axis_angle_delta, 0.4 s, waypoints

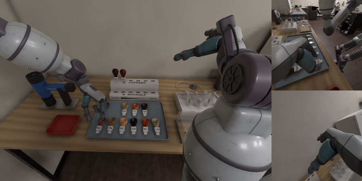R 673 25 402, 62 68 -39, 79 -52 33, 119, tips 21 -14 152, 30 130 154, 6 130 155. L 479 369 67, -51 -15 -84, -32 95 3, 18, tips 22 -31 153, 22 -85 155, 8 -54 93. Camera 226 35 540, 70 32 -63, 42 -91 0

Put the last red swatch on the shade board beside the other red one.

right position: 0.0 0.0 0.0; thumb: 0.0 0.0 0.0
left position: -0.2 -1.6 -1.7; rotation: -0.25 0.59 0.76 0.6; gripper: 1.8; thumb: 0.0 0.0 0.0; index: 0.0 0.0 0.0; middle: 0.0 0.0 0.1
